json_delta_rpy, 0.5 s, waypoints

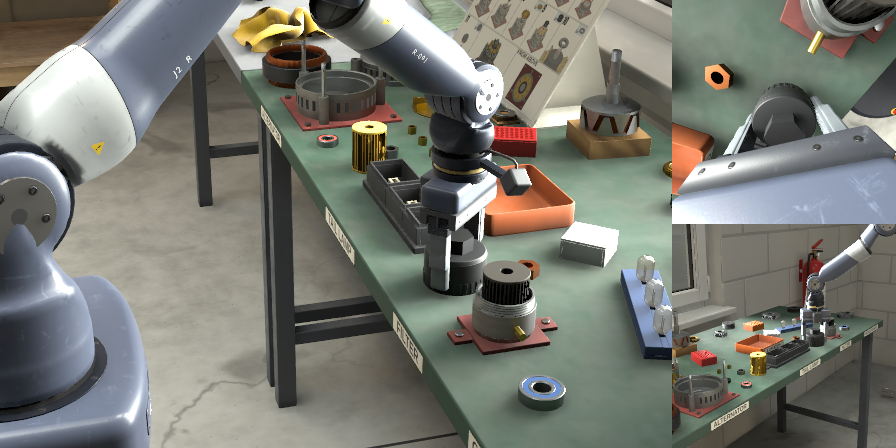R 571 235 23, 0 0 -100, -73 -68 0, 75. Camera 121 -892 649, 23 87 -43, 97 -26 0

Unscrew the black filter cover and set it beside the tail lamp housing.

{"arm": {"position": {"x": -0.1, "y": 0.2, "z": 0.0}, "rotation": {"roll": -0.1, "pitch": 0.1, "yaw": -0.1}, "grip": 0.88}}
